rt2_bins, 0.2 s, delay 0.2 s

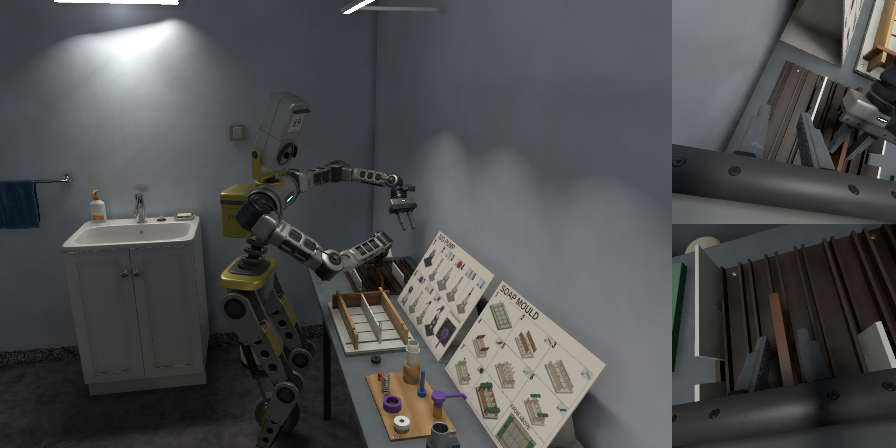R 402 196 851, -23 64 -74, 94 34 0, 30. L 537 268 1007, 33 -55 -76, -86 -51 0, 30. Base. Camera 572 -1724 1620, -16 94 -29, 99 17 0

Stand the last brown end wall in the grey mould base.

0 128 128 128 130 127 128 254 128 128 128 128 128 128 184 128 128 128
